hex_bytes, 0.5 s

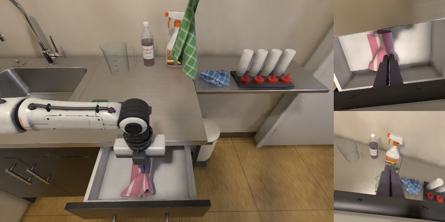R 74 77 530, -14 64 75, 98 -1 20, 2. L -71 502 218, -1 100 -1, 100 1 1, 4. Base. Head 0 46. Camera 1366, 0 72 70, 100 0 0

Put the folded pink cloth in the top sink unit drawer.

800800800800800800F8B8069CB942800800800F44800800800800800
